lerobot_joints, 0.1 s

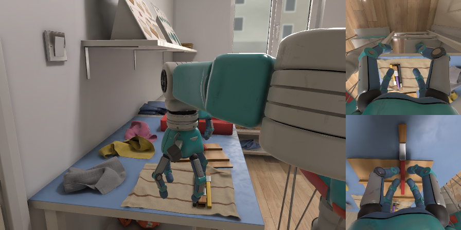R joints 75 81 -71 120 96 -76 -92, 406 -299 45, -2 11 -99, -84 54 8, 27, tips 0 -20 123, 20 0 123, 0 20 123, -20 0 123. L joints 94 62 -76 111 -80 87 110, 443 208 112, -1 1 -100, 74 67 0, 70, tips 0 42 123, 41 0 123, 0 -42 123, -41 0 123. Torso joints 296. Base. Camera 405 646 371, 12 -96 -24, -99 -13 0
{"right_j1.pos": 75.1, "right_j2.pos": 80.6, "right_j3.pos": -71.3, "right_j4.pos": 120.2, "right_j5.pos": 96.2, "right_j6.pos": -75.7, "right_j7.pos": -91.8, "right_grip.pos": 21, "right_thumb_x.pos": 0.0, "right_thumb_y.pos": -20.0, "right_thumb_z.pos": 123.3, "right_index_x.pos": 20.1, "right_index_y.pos": 0.0, "right_index_z.pos": 123.0, "right_middle_x.pos": 0.0, "right_middle_y.pos": 20.3, "right_middle_z.pos": 123.5, "right_ring_x.pos": -19.8, "right_ring_y.pos": 0.0, "right_ring_z.pos": 122.6, "left_j1.pos": 93.7, "left_j2.pos": 62.4, "left_j3.pos": -75.7, "left_j4.pos": 110.9, "left_j5.pos": -80.0, "left_j6.pos": 87.3, "left_j7.pos": 110.2, "left_grip.pos": 56, "left_thumb_x.pos": 0.0, "left_thumb_y.pos": 41.9, "left_thumb_z.pos": 123.1, "left_index_x.pos": 41.5, "left_index_y.pos": 0.0, "left_index_z.pos": 123.1, "left_middle_x.pos": 0.0, "left_middle_y.pos": -41.5, "left_middle_z.pos": 123.1, "left_ring_x.pos": -41.5, "left_ring_y.pos": 0.0, "left_ring_z.pos": 123.2, "t1.pos": 296.3, "forward.pos": 0.0, "left.pos": 0.0, "turn_left.pos": 0.0}

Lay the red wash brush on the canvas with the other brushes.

{"right_j1.pos": 73.4, "right_j2.pos": 80.1, "right_j3.pos": -72.0, "right_j4.pos": 119.7, "right_j5.pos": 94.4, "right_j6.pos": -74.2, "right_j7.pos": -92.0, "right_grip.pos": 21, "right_thumb_x.pos": 0.0, "right_thumb_y.pos": -20.7, "right_thumb_z.pos": 123.4, "right_index_x.pos": 20.3, "right_index_y.pos": 0.0, "right_index_z.pos": 123.0, "right_middle_x.pos": 0.0, "right_middle_y.pos": 20.2, "right_middle_z.pos": 123.5, "right_ring_x.pos": -19.9, "right_ring_y.pos": 0.0, "right_ring_z.pos": 122.6, "left_j1.pos": 93.7, "left_j2.pos": 62.5, "left_j3.pos": -75.7, "left_j4.pos": 110.9, "left_j5.pos": -80.1, "left_j6.pos": 87.3, "left_j7.pos": 110.2, "left_grip.pos": 56, "left_thumb_x.pos": 0.0, "left_thumb_y.pos": 42.1, "left_thumb_z.pos": 123.1, "left_index_x.pos": 41.9, "left_index_y.pos": 0.0, "left_index_z.pos": 123.1, "left_middle_x.pos": 0.0, "left_middle_y.pos": -41.9, "left_middle_z.pos": 123.1, "left_ring_x.pos": -41.8, "left_ring_y.pos": 0.0, "left_ring_z.pos": 123.3, "t1.pos": 296.4, "forward.pos": 0.1, "left.pos": 0.0, "turn_left.pos": 0.0}
